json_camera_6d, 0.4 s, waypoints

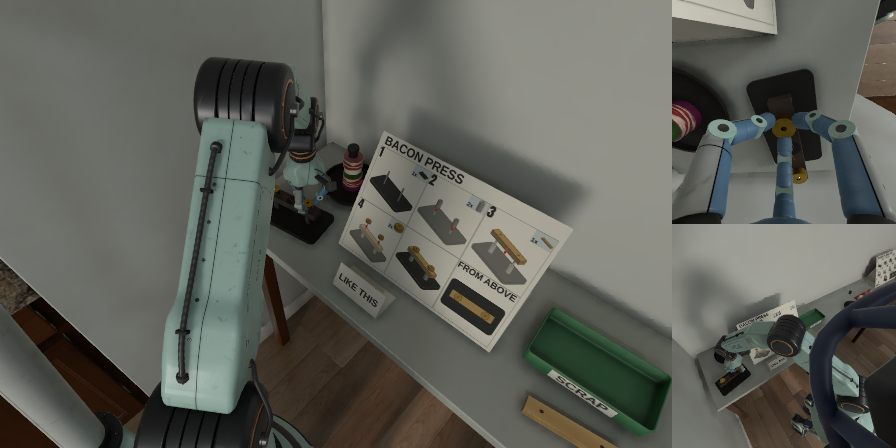R -71 -54 1006, 1 65 76, -97 19 -14, 22, tips 0 -20 146, 17 9 146, -15 9 145. Base. Camera 811, -1 -65 -76
{"arm": {"position": [-0.071, -0.054, 1.006], "rotation": [0.236, 0.735, -0.635, -0.972, 0.187, -0.144], "gripper": 0.022, "thumb": [0.000, -0.020, 0.146], "index": [0.017, 0.009, 0.146], "middle": [-0.015, 0.009, 0.145]}, "base": [0.000, 0.000, 0.000]}

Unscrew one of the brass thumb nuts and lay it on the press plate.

{"arm": {"position": [-0.071, -0.055, 1.004], "rotation": [0.923, 0.286, -0.257, -0.384, 0.702, -0.599], "gripper": 0.007, "thumb": [0.000, -0.012, 0.142], "index": [0.006, 0.001, 0.140], "middle": [-0.006, 0.004, 0.140]}, "base": [0.000, 0.000, 0.000]}
